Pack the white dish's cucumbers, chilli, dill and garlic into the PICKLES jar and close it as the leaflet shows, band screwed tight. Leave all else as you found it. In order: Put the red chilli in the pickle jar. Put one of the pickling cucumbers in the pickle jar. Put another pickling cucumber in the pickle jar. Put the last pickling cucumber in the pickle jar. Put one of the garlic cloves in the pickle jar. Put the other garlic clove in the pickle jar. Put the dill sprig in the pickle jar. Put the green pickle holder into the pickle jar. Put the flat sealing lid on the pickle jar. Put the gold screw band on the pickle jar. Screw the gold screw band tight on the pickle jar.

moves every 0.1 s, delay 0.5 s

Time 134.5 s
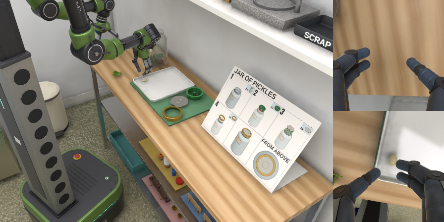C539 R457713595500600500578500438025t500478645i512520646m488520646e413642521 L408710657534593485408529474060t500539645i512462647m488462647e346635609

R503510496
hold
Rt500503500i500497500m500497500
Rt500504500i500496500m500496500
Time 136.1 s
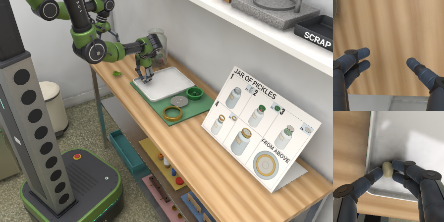C539 R459724593500600500576500435014t500483645i512514646m488513646e415642522 L408710657534593485408529474060t500539645i512462647m488462647e346635609

Rt500513495i500490496m500492496
Rt500514495i500490496m500491496
R499502499t500512496i500491497
hold
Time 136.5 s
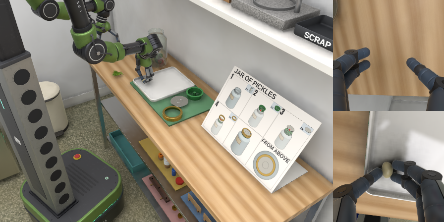C539 R460724593500600500576500435013t500481645i512514646m488509646e415642522 L408710657534593485408529474060t500539645i512462647m488462647e346635609

hold
R499493499 L501500495502508499500t500501500i500499500m500499500
R499482500500499500500 L502500490504515499500
R501466505504495498500 L503500486505522498500
R503453511507490497500 L503500484506524498500
R506447521511486495500 L502500483506525498500
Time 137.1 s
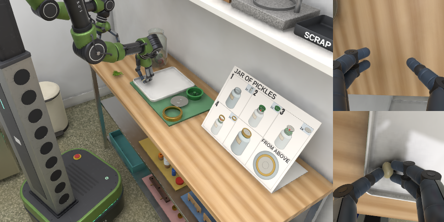C539 R460724593500600500576500435009t500484644i512512645m488509645e415642522 L408710657534593485408529474060t500539645i512462647m488462647e346635609

R510445531512484495500 L503500482506525498500
R513445538512484495500 L503499483506525498500
R515445540512484495500 L503500483506525498500
R515444540512485495500 L502500484507525498500
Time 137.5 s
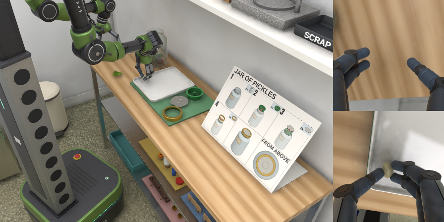C539 R460718593501600502577501437009t500485644i512513646m488509645e414642521 L409710654533593483406531490061t500540645i512461647m488461647e346636607

R515443538512485495500 L501500483507525498500
R514443538512484495500 L501500482507525498500
R513444539513483494500 L501500483506525498500
R513451544514482494500 L501501483506525498500
